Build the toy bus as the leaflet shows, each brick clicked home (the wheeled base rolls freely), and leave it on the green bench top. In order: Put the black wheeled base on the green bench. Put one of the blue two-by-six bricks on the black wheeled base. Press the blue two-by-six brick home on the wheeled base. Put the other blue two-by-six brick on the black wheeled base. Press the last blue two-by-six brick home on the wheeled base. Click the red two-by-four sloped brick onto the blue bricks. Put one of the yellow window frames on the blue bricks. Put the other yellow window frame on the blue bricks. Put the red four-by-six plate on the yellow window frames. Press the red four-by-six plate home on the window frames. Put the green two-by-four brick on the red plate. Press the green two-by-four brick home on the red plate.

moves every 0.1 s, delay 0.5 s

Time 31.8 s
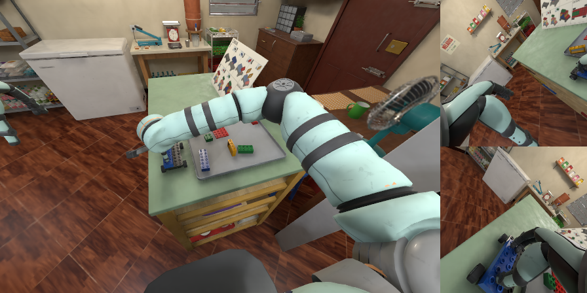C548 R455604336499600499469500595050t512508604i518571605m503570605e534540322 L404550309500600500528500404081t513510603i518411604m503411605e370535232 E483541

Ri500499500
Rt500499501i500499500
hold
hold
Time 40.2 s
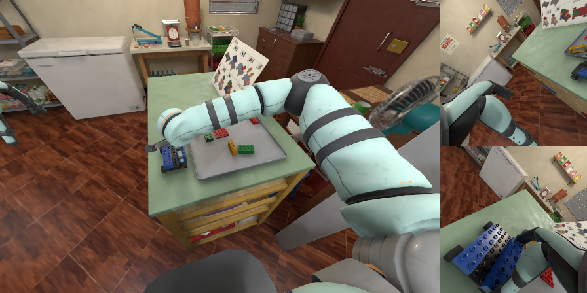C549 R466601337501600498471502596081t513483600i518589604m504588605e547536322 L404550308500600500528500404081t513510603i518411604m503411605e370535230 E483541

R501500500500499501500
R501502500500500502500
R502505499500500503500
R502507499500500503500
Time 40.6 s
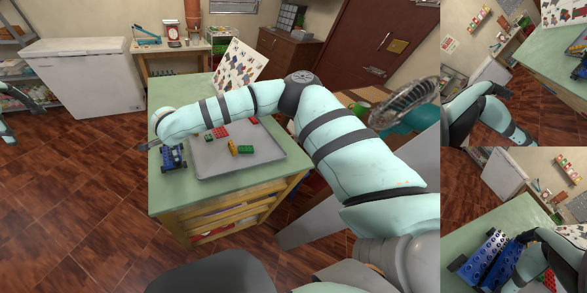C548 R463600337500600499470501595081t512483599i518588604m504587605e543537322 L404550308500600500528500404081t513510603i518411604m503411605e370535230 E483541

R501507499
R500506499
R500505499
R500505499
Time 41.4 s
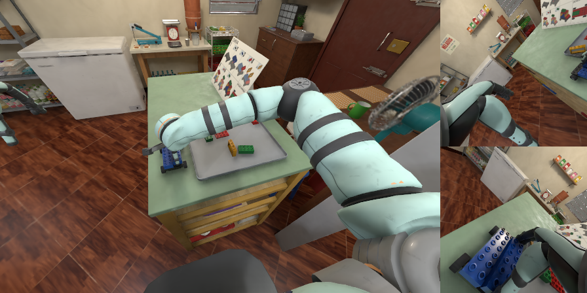C549 R463605338496600499470500595081t512483599i518588604m504587605e544540322 L404550308500600500528500404081t513510603i518411604m503411605e370535230 E483541

hold
hold
hold
hold
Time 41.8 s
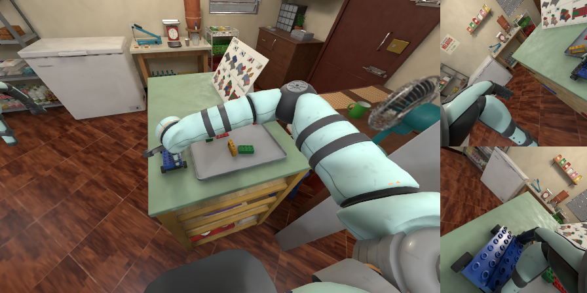C548 R462607338496600499470500595081t512483599i518588604m504587605e544542322 L404550308500600500528500404081t513510603i518411604m503411605e370535230 E483541

R501499500
hold
R501499499
hold
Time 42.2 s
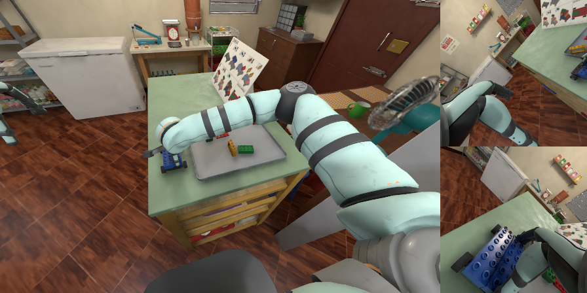C548 R462607338496600499470500595081t512482599i518588604m503587605e543542322 L404550308500600500528500404081t513510603i518411604m503411605e370535230 E483541

hold
R501499500
hold
Ri499492502
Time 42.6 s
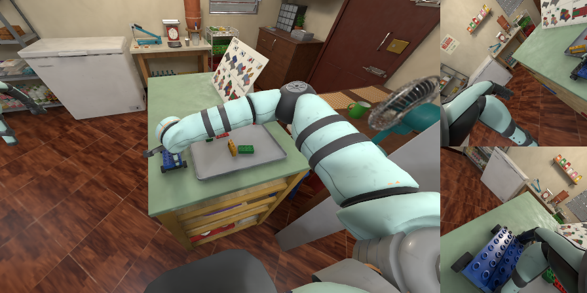C548 R462607338496600499470500595081t512482599i518588604m503587605e544542322 L404550308500600500528500404081t513510603i518411604m503411605e370535230 E483541

hold
hold
hold
hold
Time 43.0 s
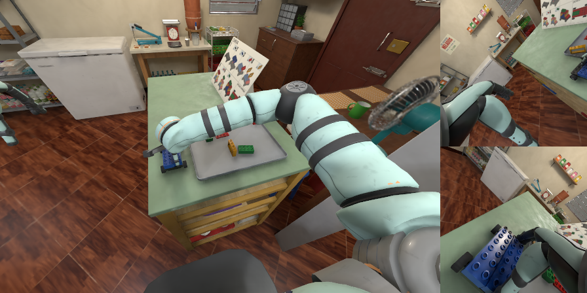C548 R462607338496600499470500595081t512482599i518588604m503587605e543542322 L404550308500600500528500404081t513510603i518411604m503411605e370535230 E483541

hold
Rt499504502i500494502
Rt499502501i500497501m500498501
R502500498t500500499i499500500m500501500
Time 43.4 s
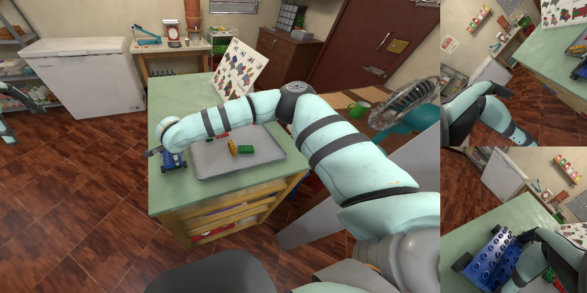C548 R462607338496600499470500595081t512482599i518588604m503587605e544542322 L404550308500600500528500404081t513510603i518411604m503411605e370535230 E483541

Rt500499499i500501500
Rt500499499i500501500m500502500
Rt500498499i500501500m500502500
Rt500497498i500502499m500504498
Rt502494496i500511494m500509495
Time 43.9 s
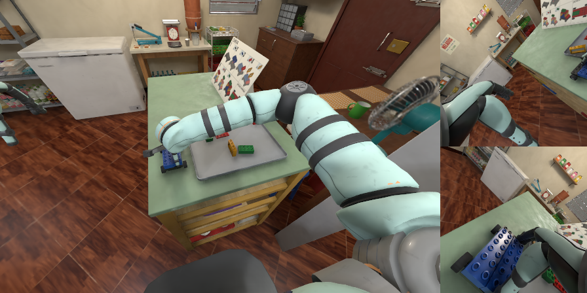C548 R462607338496600499470500595081t512481599i518589604m503587605e544542322 L404550308500600500528500404081t513510603i518411604m503411605e370535230 E483541

Rt503494495i500513492
Rt502497497i500510493
Rt500502501i500504497
Rt498504504i500501499
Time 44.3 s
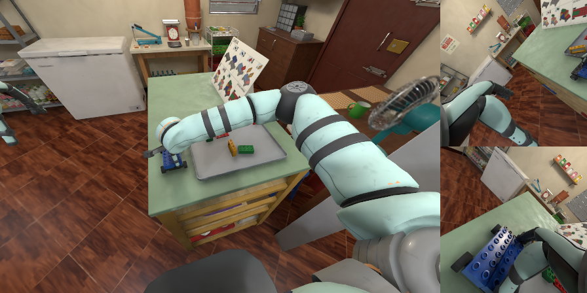C548 R463607338496600499470500595081t512479598i518592603m503590605e544542322 L404550308500600500528500404081t513510603i518411604m503411605e370535230 E483541

Rt499505503
Rt500504502
Rt500503501i500502498
R501496499
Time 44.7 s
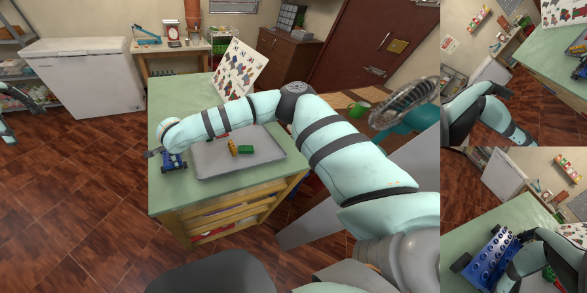C549 R463607338496600499470500595081t514473593i518600599m503598601e544542322 L404550308500600500528500404081t513510603i518411604m503411605e370535230 E483541

R501493498501500499500
R501488497501499498500
R501483497501499498500i500500499m500499501
R501485497500500498500t500506503i500486505m500493504
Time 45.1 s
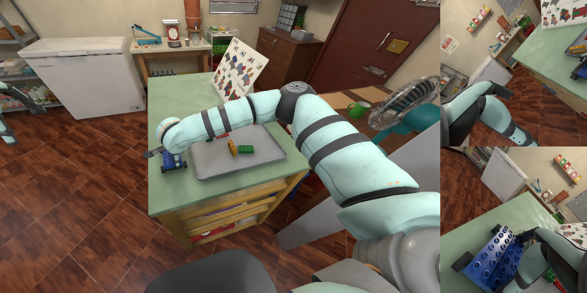C548 R463607338496600499470500595081t513479598i518598600m503598600e544542322 L404550308500600500528500404081t513510603i518411604m503411605e370535230 E483541

R501489497500500498500t500511506i500481505m500488505
R501493498m500487503
Rt500507503i500491499m500488501
Rt500509502i500493499m500489500
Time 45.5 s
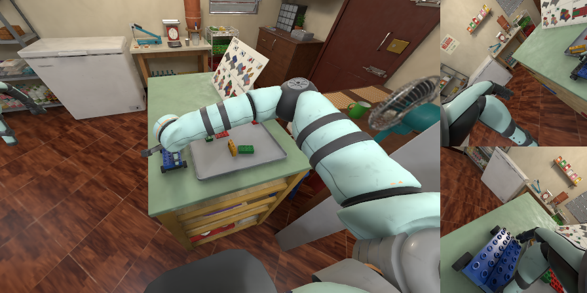C549 R463604337498600500469500595081t513480598i518597601m503598600e543540322 L404550308500600500528500404081t513510603i518411604m503411605e370535230 E483541

Rt500510501i500498499m500488500
R501499499t500508500i500497500m500494500
Rt500510500m500495500
Rt500502500i500496500m500499500
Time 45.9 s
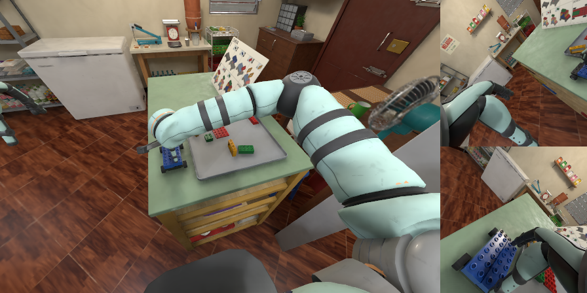C548 R463600336500600500469500595080t513490603i517578606m503586605e542537322 L404550308500600500528500404081t513510603i518411604m503411605e370535230 E483541

R502499500i500499500
Rt500504500m500499500
Ri500498500
Rt500500499i500501500
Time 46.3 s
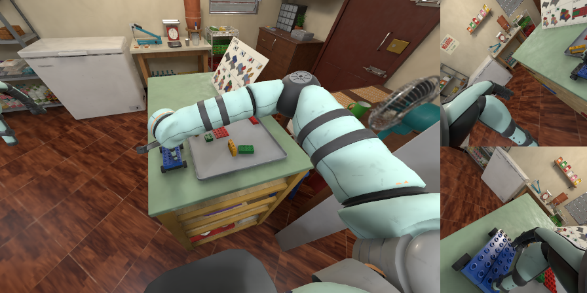C548 R462600336500600500469500595061t513500605i517573605m503574605e542537321 L404550308500600500528500404081t513510603i518411604m503411605e370535230 E483541

R501500499t499500500i501500500
R501501499t500501500i500501500
R501502499
R501503499
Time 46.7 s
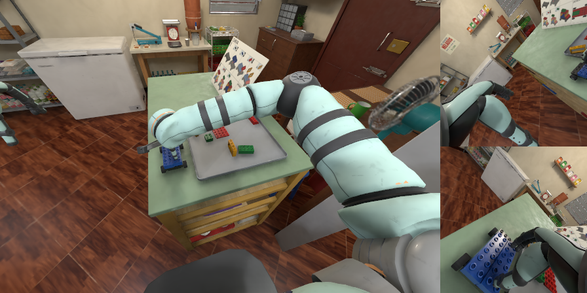C548 R463600336500600500469500595055t513504605i517571605m503573605e543537322 L404550308500600500528500404081t513510603i518411604m503411605e370535230 E483541

R501504500
R502505500499500500500
R502508499t500501500
R502511500
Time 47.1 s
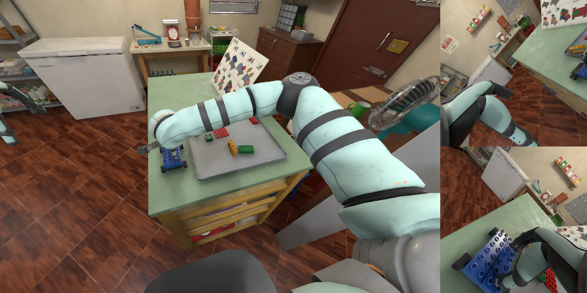C548 R463601336500600500469500595053t513506604i518571605m503572605e542537322 L404550308500600500528500404081t513510603i518411604m503411605e370535230 E483541

R502514500499500499500t500502500m500500501
R502515501i501501500
R502516500m500501502
R502517500
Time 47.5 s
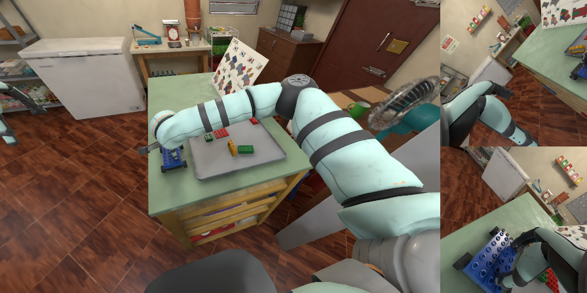C548 R462602337500600499469501595053t513506604i517571605m503572605e542538322 L404550308500600500528500404081t513510603i518411604m503411605e370535230 E483541

R502517500t500503501
R502517499501500500500
R502517499503500501500i501502501m500502502
R502517500504500501500t500505502
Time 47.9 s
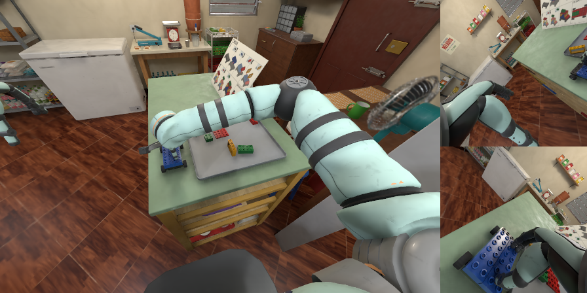C548 R462603338500600498469502595053t513506604i517571605m504571604e542540323 L404550309500600500528500404081t513510603i518411604m503411605e370535232 E483541

R502517500m500503501
hold
Rt500506501m500503500
Rt500503500m500499499
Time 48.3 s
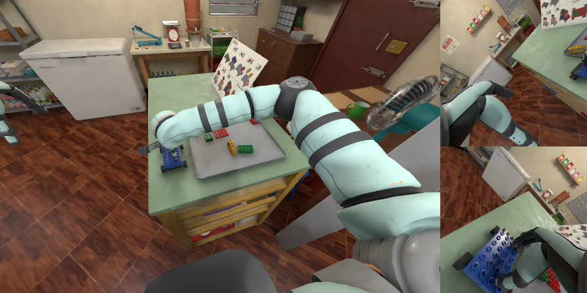C548 R462603338500600498469502595053t513505604i518571605m503570605e541540323 L404550309500600500528500404081t513510603i518411604m503411605e370536232 E483541

Rt501507500i500498499m500497499
R502515501
R502511501i500498500m500496500
R502506501t501510500i500498500
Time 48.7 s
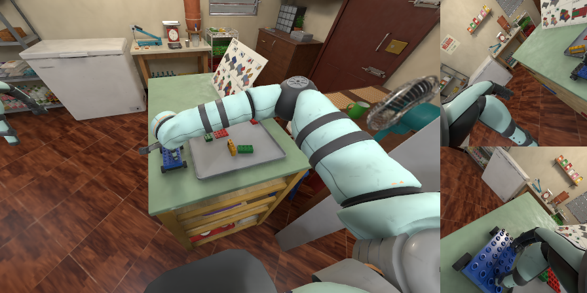C548 R462603338499600499469501595053t512505605i518571606m503570606e542540323 L404550309500600500528500404081t513510603i518411604m503411605e370536232 E483541

R502502500
R502500500
R502499499t500508500i500499500m500501500
R502497498t500503500i500498500m500496500
